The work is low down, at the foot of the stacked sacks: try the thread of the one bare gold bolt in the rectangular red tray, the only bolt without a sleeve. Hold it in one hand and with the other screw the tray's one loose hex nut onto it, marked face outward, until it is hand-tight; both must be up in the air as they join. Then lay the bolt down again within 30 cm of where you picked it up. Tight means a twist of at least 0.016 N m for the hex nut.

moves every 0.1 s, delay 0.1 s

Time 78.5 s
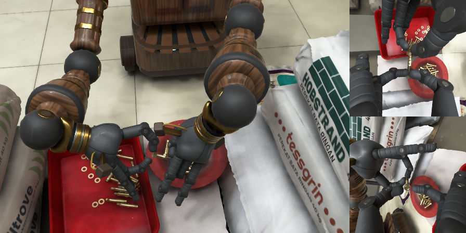C550 R488656353588547506466572440016t500483629i523599632m500516631r477603629e437661429 L497661353452587509501490600000t500511628i523412641m500494629r477412641e542628431

R500499500477489499500
Ri500503498
hold
Ri500504497
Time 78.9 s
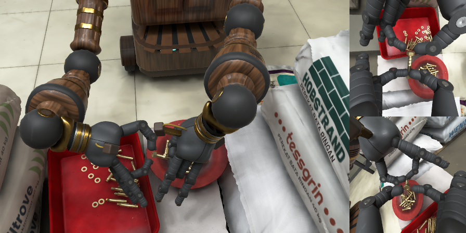C550 R488656353588547505477552418016t500483629i523599632m500516631r477603629e437662429 L497661353452587509501490600000t500511628i523412641m500494629r477412641e542628431

Rt500505500i500502498m500495500
R500500500501500500500
Rm500495500
R500499500502501500500t500499500m500499500
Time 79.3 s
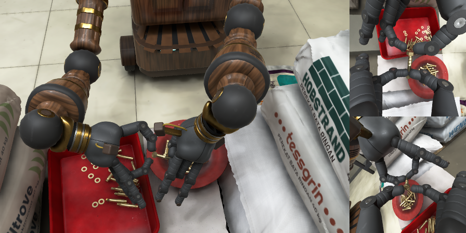C550 R488656353588547505476553419010t500485629i523601631m500513631r477603629e437662429 L497661353452587509501490600000t500511628i523412641m500494629r477412641e542628431

R500499500504502500500t500500499i500501499m500497498r500497502
R500499500509505500500t500502498i500498502m500495496r500494505
R500500501518509501500t500505498i500494504m500492496r500494505
R500500501531516502500i500493505m500493497r500494505
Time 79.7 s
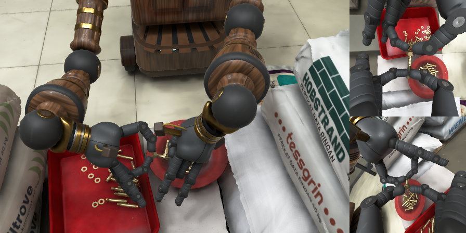C550 R488655353588547505472562426007t500486629i523598633m500511630r477599632e437661429 L497661353452587509501490600000t500511628i523412641m500494629r477412641e542628431

R500500501540522503500i500494505r500494505
R500500501544524503500t500505497i500493504r500493505
R500500501545524503500i500493504r500493504
R501499501545524503500i500493504m500492496r500493504
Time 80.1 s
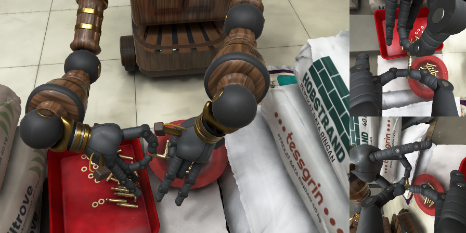C550 R488656353588547505454588485007t500486629i523589639m500511630r477592638e436662429 L497661353452587509501490600000t500511628i523412641m500494629r477412641e542628431

R501499501545524503500i500493504r500493504
R501499501545524503500i500493504r500493504
R501499501545524503500i500494503r500493504
R501499501545524503500r500494503
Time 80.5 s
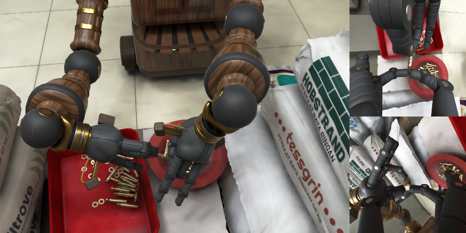C550 R488656353588547505457575550007t500486629i523582643m500511630r477584642e436662429 L497661353452587509501490600000t500511628i523412641m500494629r477412641e542628431

R501499500545524502500
R501499500545524502500
R500499500545524503500
R501499501545524503500
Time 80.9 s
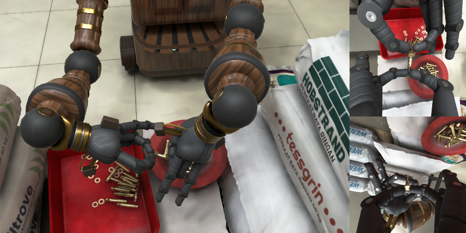C550 R489655354588547505488513598007t500486629i523579645m500511630r477579645e436662429 L497661353452587509501490600000t500511628i523412641m500494629r477412641e542628431

R501499500545524503500
R501499500544523503500
R501499500530516502500
R500500500512506500500
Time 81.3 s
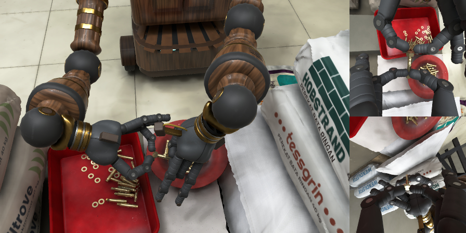C550 R489655354588547505521452585007t500486629i523579645m500511630r477579645e437662429 L497661353452587509501490600000t500511628i523412641m500494629r477412641e542628431

R500500500
R500499500500500500500
R501499500
Ri500499500m500493497r500499500
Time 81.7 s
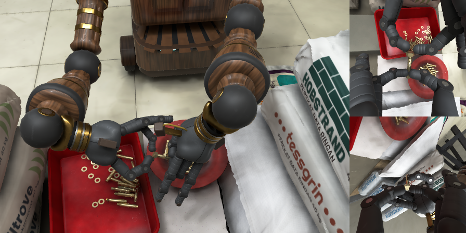C550 R489655354588547505523447582007t500486629i523579645m500511630r477579645e437662429 L497661353452587509501490600000t500511628i523412641m500494629r477412641e542628431

R500500500499499500500t500502499m500497499
R500499500497499500500t500499500i500501500m500501500r500501500
R500499500491495499500t500498500i500501500m500502500r500501500
R500500501482490499500t500496500m500504500
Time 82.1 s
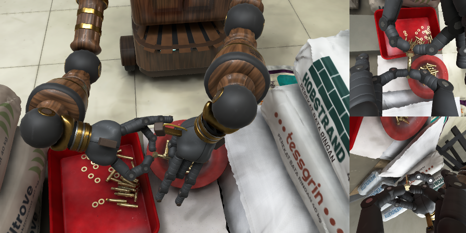C550 R489655354588547505522450584007t500486629i523579645m500511630r477579645e437662429 L497661353452587509501490600000t500511628i523412641m500494629r477412641e542628431

R500500501470484498500i500503499m500504500r500503499
R500500500461480498500i500513493r500513493
R500500500457478497500i500514492m500502500r500514492
R500500500456476497500i500511492r500512492
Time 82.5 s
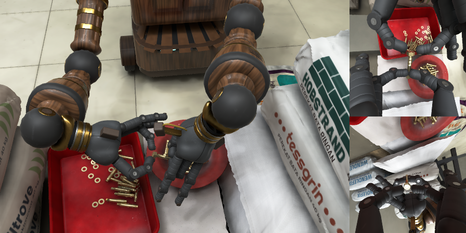C550 R489655354588547505497495600014t500483629i523587641m500515630r477586641e437662429 L497661353452587509501490600000t500511628i523412641m500494629r477412641e542628431

R499501500456476497500i500508494r500510493
R500500500455477497500i500508493r500509492
R500500500455477497500i500508493r500507494
R500499499456476498500i500506495r500505496
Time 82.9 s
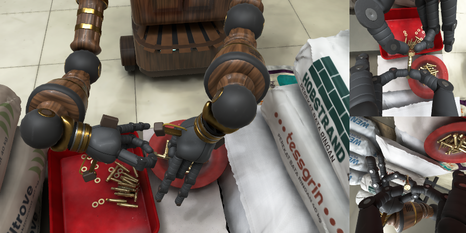C550 R489656354588547505466558574016t500482629i523598633m500516630r477598633e437662429 L497661353452587509501490600000t500511628i523412641m500494629r477412641e542628431

R500499499456476497500
R500500500455477497500
R499501500455477497500
R500499499456476497500
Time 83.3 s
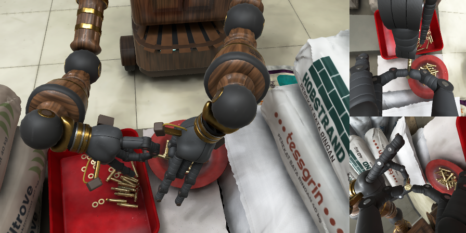C550 R489656353588547505453588508016t500482629i523603629m500516630r477603629e437662429 L497661353452587509501490600000t500511628i523412641m500494629r477412641e542628431

R500499499456476497500
R500499500456477497500
R500500500456477497500
R500499500464481498500
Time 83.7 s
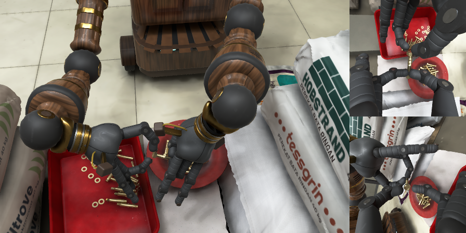C550 R489656353588547505464575445016t500482629i523603629m500516630r477603629e437662429 L497661353452587509501490600000t500511628i523412641m500494629r477412641e542628431

R501499500481490499500
hold
hold
hold
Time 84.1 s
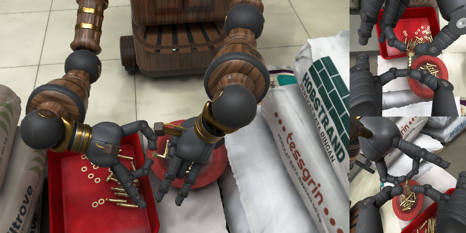C550 R489656353588547505477553418016t500482629i523603629m500516630r477603629e437661429 L497661353452587509501490600000t500511628i523412641m500494629r477412641e542628431

R499500500t500505500m500495500
R499500500501501500500
R499500500502501500500m500495500
R500500500503502500500t500499500m500499500
R500500500508504501500t500501499i500498502m500497498r500499501
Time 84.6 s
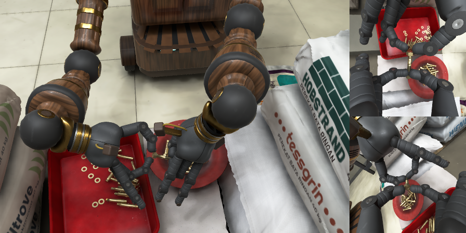C550 R488656353588547505476554420007t500486629i523603629m500511631r477603629e437662429 L497661353452587509501490600000t500511628i523412641m500494629r477412641e542628431

R500500501516508501500t500503498i500494505m500495497r500496503
R500499501528515502500t500504497i500494505m500493496r500493506
R500500500539521502500i500494505r500494505
R500500500544523503500t500505497i500494505m500492496r500494505
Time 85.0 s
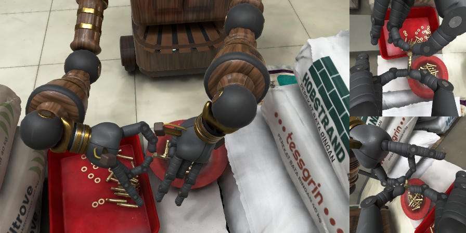C550 R488656353588547505463576446007t500486629i523598633m500511630r477598633e437662429 L497661353452587509501490600000t500511628i523412641m500494629r477412641e542628431

R500500501545524503500i500494505r500494505
R500499501545524503500i500493505r500494505
R500499501545524503500
R500499501545524503500
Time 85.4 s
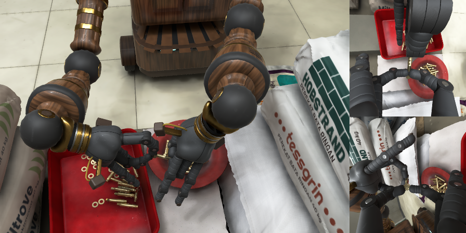C550 R488656353588547505453586520007t500486629i523591639m500510630r477591638e437662429 L497661353452587509501490600000t500511628i523412641m500494629r477412641e542628431

R500499501545524503500i500498501r500499501
R500499501545524503500i500498501
R501499501545524503500i500497502
R501499500545524503500i500496502
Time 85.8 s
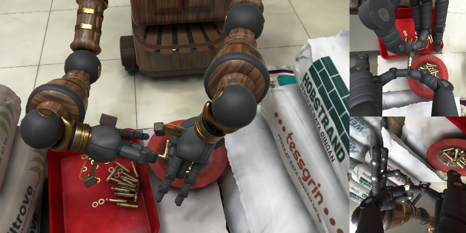C550 R488656354588547505470548582007t500486629i523587641m500510630r477588640e437662430 L497661353452587509501490600000t500511628i523412641m500494629r477412641e542628431

R501499500545524503500
R500499500545524503500
R500499500545524503500i500498501
R501499500545524503500i500497501
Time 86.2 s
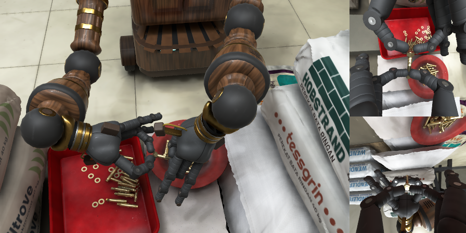C550 R489656354588547505504483598007t500486629i523583643m500510630r477589640e437662429 L497661353452587509501490600000t500511628i523412641m500494629r477412641e542628430

R501499500533518502500
R500499500515508501500
Ri500497501
hold
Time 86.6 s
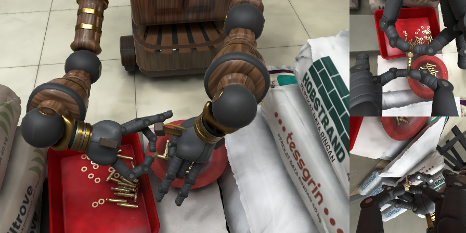C550 R489656354588547505524447582007t500486629i523580644m500510630r477589640e437662429 L497661353452587509501490600000t500511628i523412641m500494629r477412641e542628430

Rm500493497
Rt500502499i500501500m500497499
R500499500498499500500t500499500m500500501
R500499500492496499500t500498500m500502500
R500500500484491499500t500497500m500503500
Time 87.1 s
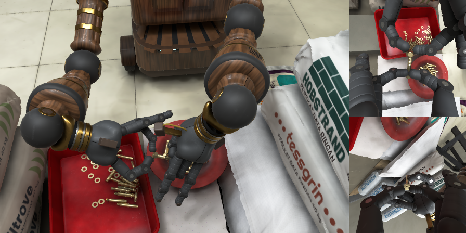C550 R489655354588547505521452585008t500485629i523580644m500511630r477589640e437662429 L497661353452587509501490600000t500511628i523412641m500494629r477412641e542628431

R500500500473485498500t500497500i500501499m500505499r500501499
R500500501463480497500i500512493m500504500r500507495
R500500501457478497500i500514492r500508494
R500500500455477497500i500514492r500508494
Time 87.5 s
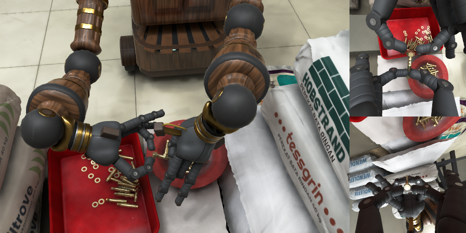C550 R489656354588547505494500600015t500482629i523589640m500515630r477594636e437662430 L497661353452587509501490600000t500511628i523412641m500494629r477412641e542628431

R500500500456476497500i500512491r500505496
R499500500456476497500i500509493
R500500500455477497500i500504496r500504497
R500500499455477497500i500504496r500504496
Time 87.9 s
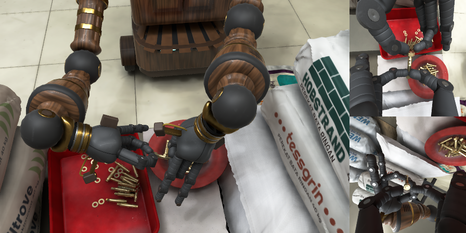C550 R489656354588547505464561570015t500482629i523599632m500515630r477599633e437662429 L497661353452587509501490600000t500511628i523412641m500494629r477412641e542628431

R500500499456477497500i500503497r500504496
R500499500456477497500
R500499500455476497500
R500499499455476498500
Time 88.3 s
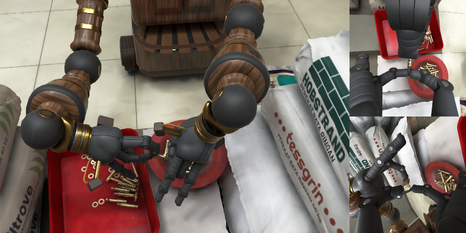C550 R489656353588546505453588502015t500482629i523602629m500515630r477599633e437662429 L497661353452587509501490600000t500511628i523412641m500494629r477412641e542628431

R500499499456477498500
R500500500456477497500
R500500500456476497500
R500499500461479497500
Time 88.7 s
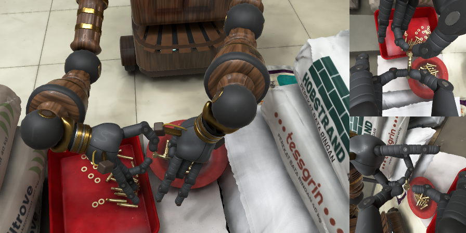C550 R489656353588547505465572441015t500482629i523602629m500515630r477599633e437662429 L497661353452587509501490600000t500511628i523412641m500494629r477412641e542628431

R500499500478488498500
R500500500493497500500
R500499500499500500500
hold
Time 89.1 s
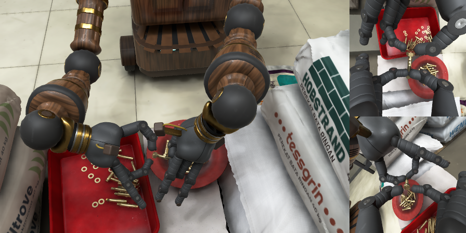C550 R489656353588547505477553418015t500482629i523602629m500515630r477599633e437662429 L497661353452587509501490600000t500511628i523412641m500494629r477412641e542628431

hold
Rt500505500m500496500
R500500500501500500500
R500500500502501500500m500496500
R500499500503502500500t500504500m500496500
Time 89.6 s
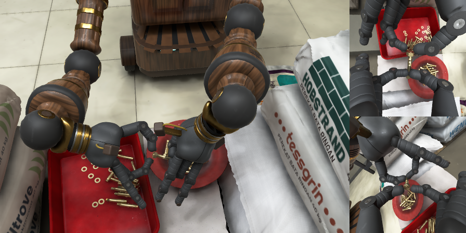C550 R489656353588547506477554419009t500485629i523602629m500512630r477599633e437662429 L497661353452587509501490600000t500511628i523412641m500494629r477412641e542628431

R500499500508504501500t500498500m500496500
R500500500516508501500t500499500m500499500
R500500501528515502500t500502498i500498502m500496497r500503497
R500500501538521503500t500505497i500494505m500494496r500499500
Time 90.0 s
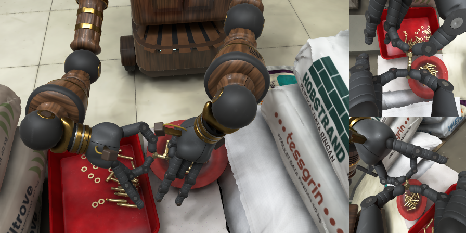C550 R489656353588547506469567433007t500485629i523602629m500510631r477599633e437662429 L497661353452587509501490600000t500511628i523412641m500494629r477412641e542628431

R500500501543523503500t500507496m500492495r500496503
R500500501544523503500i500494505r500495504
R500500501544523503500t500507496i500494505m500491495r500496503
R500499501544524503500i500493505
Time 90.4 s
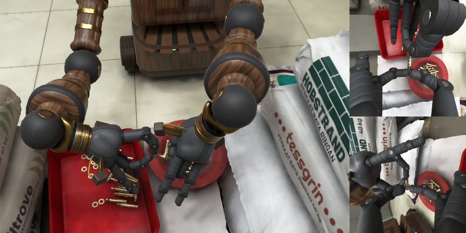C550 R488656353588547505453588499007t500486629i523596635m500510630r477592638e437662429 L497661353452587509501490600000t500511628i523412641m500494629r477412641e542628431

R500499501545524503500i500493505r500498501
R501499500545524503500i500494504
R501499500544524503500i500494504r500498501
R500499501544524503500r500496502
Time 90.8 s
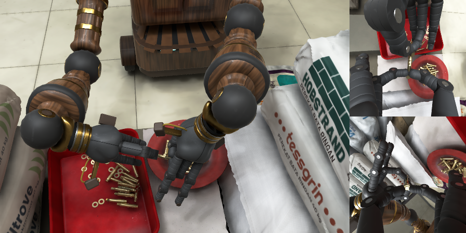C550 R489656353588547505463563569007t500486629i523588640m500510630r477589640e437662429 L497661353452587509501490600000t500511628i523412641m500494629r477412641e542628431

R500499501544523503500r500495503
R501499500544523502500
R501499500544524503500r500495502
R500499500545524503500
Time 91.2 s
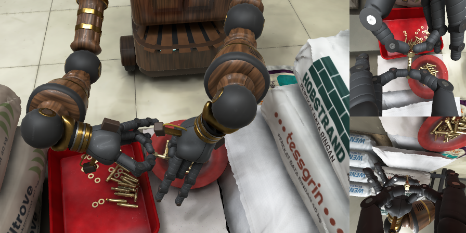C550 R489656354588547505493503600007t500486629i523585642m500510630r477584642e437663430 L497661353452587509501490600000t500511628i523412641m500494629r477412641e542628431

R501499500544523503500
R501499500540521503500r500496502
R501499500534518502500
R500499500528515501500
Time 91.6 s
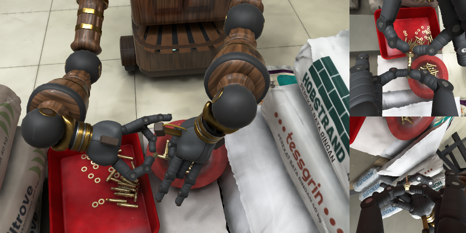C550 R489656354588547505525445580007t500486629i523585643m500510630r477580644e437662429 L497661353452587509501490600000t500511628i523412641m500494630r477412641e542628431

R500499500522512501500
R500499500513507501500
R500499500505503501500
hold
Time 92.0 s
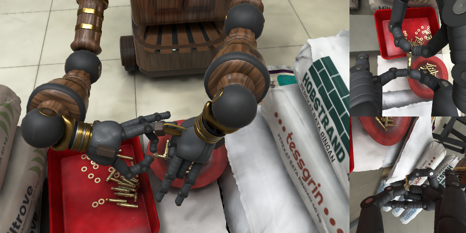C550 R489656354588547505536426557007t500486629i523585643m500510630r477578645e437662429 L497661353452587509501490600000t500511628i523412641m500494630r477412641e542628430

R500499500500500500500
Rt500507497
Rt500503499m500495498
R500500500498499500500t500499500m500500501
R501500500492496499500t500498500m500502500
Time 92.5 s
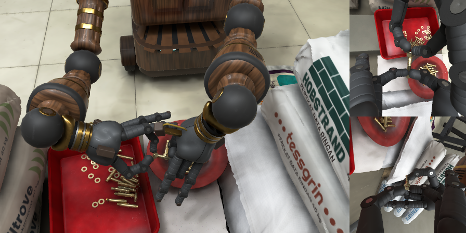C550 R489655354588547505536427558007t500486629i523585643m500510631r477578645e437662429 L497661353452587509501490600000t500511628i523412641m500494630r477412641e542628430

R501500500484491499500t500496500m500503500
R500500501473485498500m500504500
R499499501463480497500i500504497m500504500r500506497
R499500500458478497500i500509494r500514492 Lt500489493m500519485
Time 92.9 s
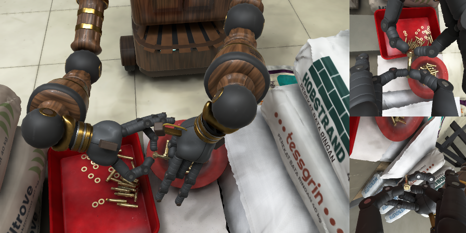C550 R489656354588547505519455587014t500482629i523585642m500514631r477578645e437662429 L497661353452587509501490600000t500511628i523412641m500494630r477412641e542628431

R500500500456477497500i500514490r500519488
R500500500461480498500r500515490
R500500500478489499500i500509493r500512491
R500499500493496500500i500505495
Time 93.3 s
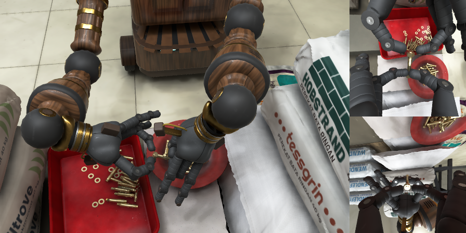C550 R489656354588547505492505600016t500482629i523599633m500516631r477597633e437662429 L497661353452587509501490600000t500511628i523412641m500494630r477412641e542628431

Rr500505496
Ri500502498
hold
Rt500502500m500498500r500501499
R500500501t500505500m500495500
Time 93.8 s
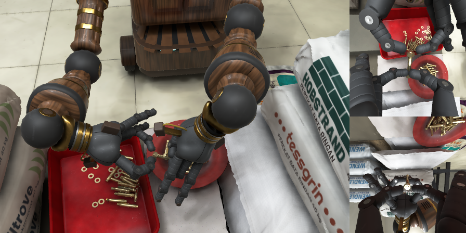C550 R489656354588547505491505599015t500482629i523600632m500515631r477602629e437662429 L497661353452587509501490600000t500511628i523412641m500494630r477412641e542628431

Rt500505500m500495500
R500500500501501500500t500505500m500495500
Rt500499500m500495500
R500500501502501500500t500500499i500502498m500498499
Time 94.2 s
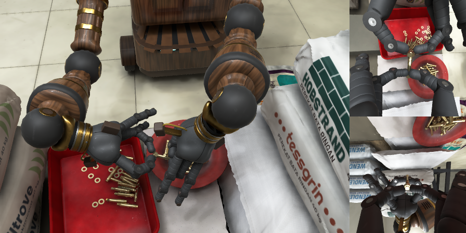C550 R489656354588547505492504600007t500486630i523600631m500511631r477602629e437662429 L497661353452587509501490600000t500511628i523412641m500494630r477412641e542628431

R500500501503501500500t500502497i500501499m500495496r500498502
R500499500506503500500i500499501r500496504
R501499500511506501500t500505498i500498502m500494497r500495504
R500499500514508501500t500505498i500497503r500494505
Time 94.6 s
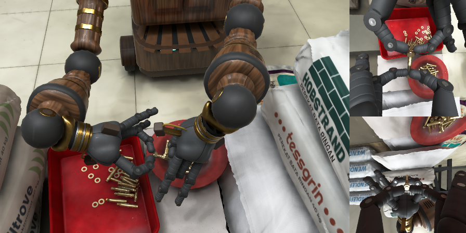C550 R489656354588547505497494600008t500485629i523599633m500510630r477600632e437663430 L497661353452587509501490600000t500511628i523412641m500494630r477412641e542628430

R500499500514508501500i500496503m500492497r500494505
R500500500514507501500t500506497i500495504m500491495r500494505
R501500500514507501500i500497502m500490494r500493505
R501499500510505500500t500507496i500498501m500489494r500496503
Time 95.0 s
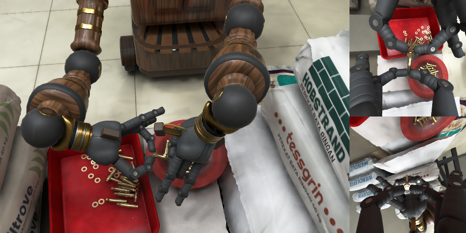C550 R489656354588547505509473596008t500485629i523593638m500511631r477592638e437662429 L497661353452587509501490599000t500511628i523412641m500494630r477412641e542628431

R501499500504502500500i500498502r500497502
R500500500501501500500i500495503r500496502
Ri500494504r500497502
Rm500490494r500498501
